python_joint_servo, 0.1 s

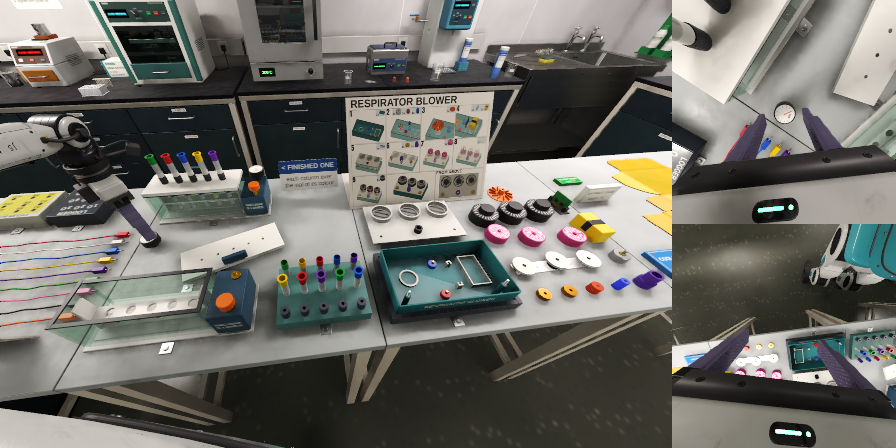R joints 165 69 -128 107 -57 115 -144, 320 -380 367, 0 0 -100, 0 100 0, 128. L joints 98 63 -115 55 -76 78 -39, 490 582 63, 0 0 -100, -47 -88 0, 68. Torso joints 396. Base. Head 9 46. Camera 150 13 516, 69 11 -71, 16 -99 0
right.servo_j([2.878, 1.204, -2.238, 1.860, -1.001, 2.008, -2.507])
right.gripper.move(0.128)
left.servo_j([1.708, 1.102, -2.010, 0.958, -1.332, 1.354, -0.674])
left.gripper.move(0.068)
torso.move(0.396)
base.move(0.000, 0.000, 0.000)
head.move(0.158, 0.796)

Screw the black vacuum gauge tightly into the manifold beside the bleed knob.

left.servo_j([1.698, 1.103, -2.012, 0.961, -1.331, 1.342, -0.603])
head.move(0.159, 0.796)
